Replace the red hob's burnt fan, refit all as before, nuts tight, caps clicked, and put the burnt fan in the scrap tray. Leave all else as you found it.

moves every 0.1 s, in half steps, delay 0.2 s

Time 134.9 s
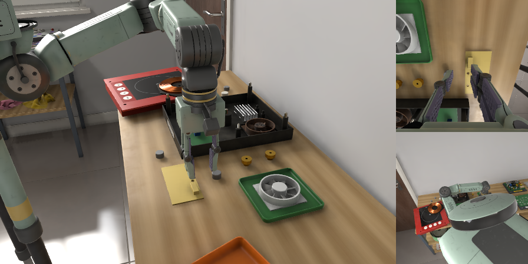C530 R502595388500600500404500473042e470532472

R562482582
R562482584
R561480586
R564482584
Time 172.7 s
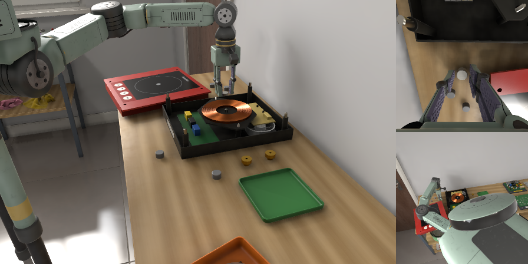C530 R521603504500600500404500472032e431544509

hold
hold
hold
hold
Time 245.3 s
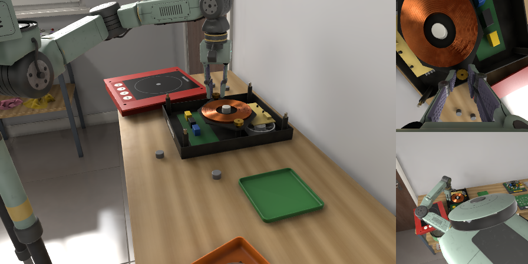C530 R512592475500600500402500519029e430545510

R498476500
R490454506498494498500
R461458527492476490500
R429476548485458482481
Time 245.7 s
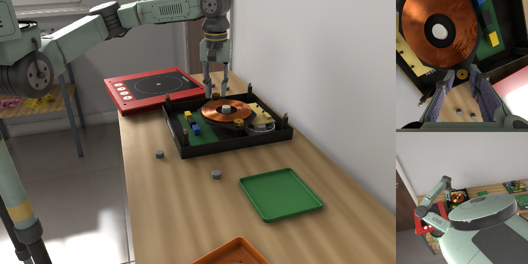C530 R512590475500600500402500519035e430544510

R408492561481448477500
R406498561479446475500
R406502561477446477500
R402502565473446479500
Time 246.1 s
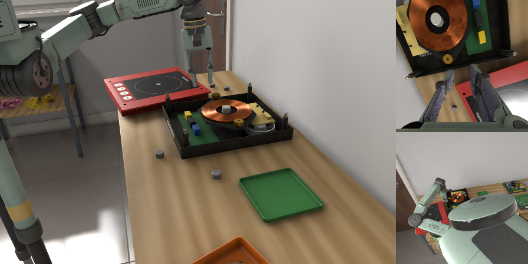C530 R499584483513599493401512493032e409546516

R402502563469448481500
R406502561467450481500
R406502561464450483500
R406502561462452485500
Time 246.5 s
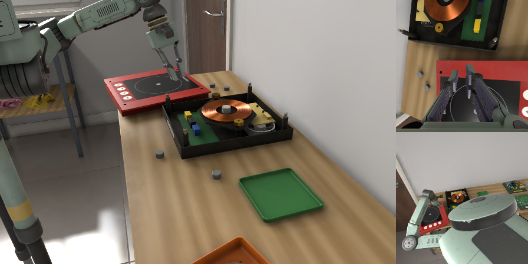C530 R479584496533593483415522453016e374559515

R406502563460452485500
R406502563456454487500
R402502563452458489500
R404502563452460489500
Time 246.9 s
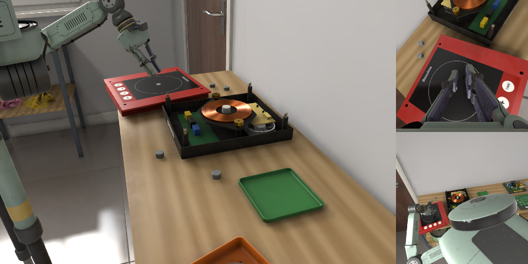C530 R460585509552581475440515422016e349574503

R404502563452462489500
R404502563450464491500
R406502563446466492500
R404504563442470492500
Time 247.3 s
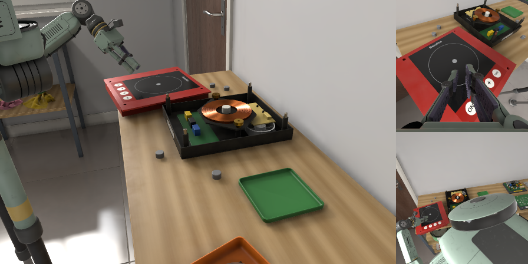C530 R439585522568566468466489406016e336586489

R406504561444474492500
R410504559446474494500
R426504550456478495500
R451504535470486497500
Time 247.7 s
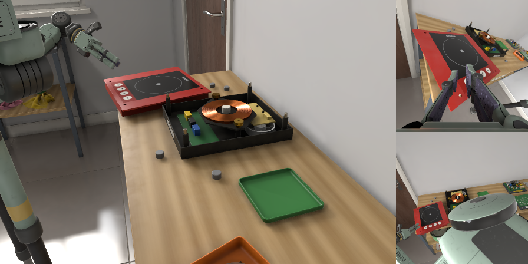C530 R419585535580546462485453413016e332590483

R477502517484494500500
R494500506
hold
hold
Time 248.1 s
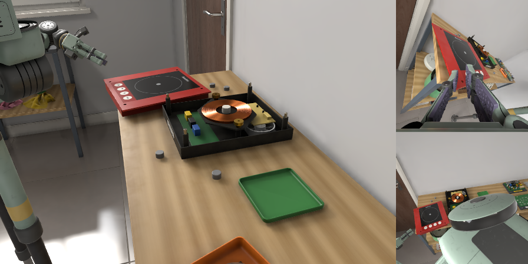C530 R407586543586534461493434425016e332590482

hold
R500510500484498500500
R500520500466494501500
R500532500448492502500
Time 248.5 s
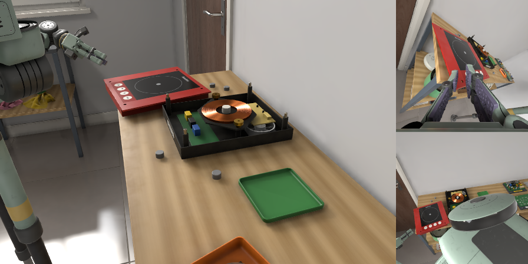C530 R407586543586534461493434426016e332589483

R498538500438490502500
R498544502432488502500
R500542502434488502500
R504540498438490500500
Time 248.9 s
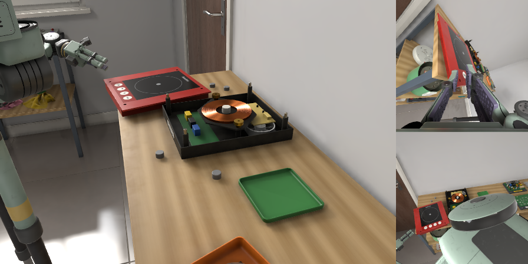C530 R407592543588521457497412452016e333593482

R510536496448492500500e502524484
R526528489468494501500
R541518481486498502500
R547508477
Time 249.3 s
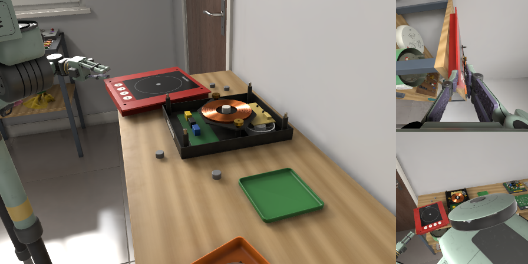C530 R408600543591502458500400494016e335599480

R543504481500500500484
R524500489
R508500496
hold
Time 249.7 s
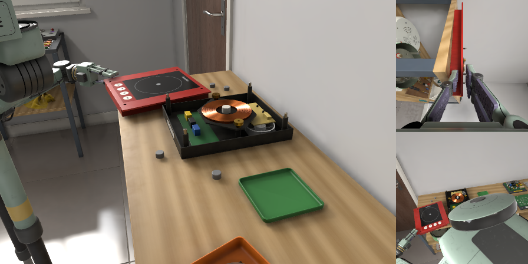C530 R417603539591500459500400500016e336603477

hold
hold
hold
hold
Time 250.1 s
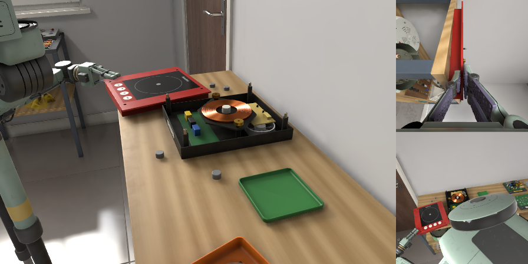C530 R418603538591500459500400500005e336603477

hold
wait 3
R500494500498500496500
R500488500494500494500
R500478500494500494500
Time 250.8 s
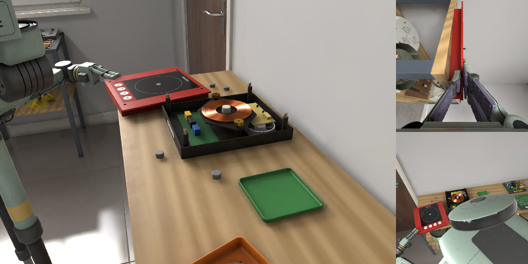C530 R418603538591500459500400500005e336603477

R500466500496500494500
R498452500
R500440500
R500432498494500490500
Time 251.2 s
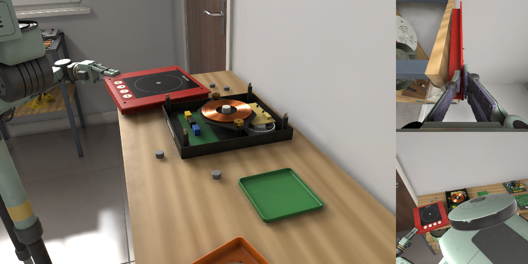C530 R418599538591499459499400501005e335602477

R500434498
R502436496
R508440492
R527456475496502494500
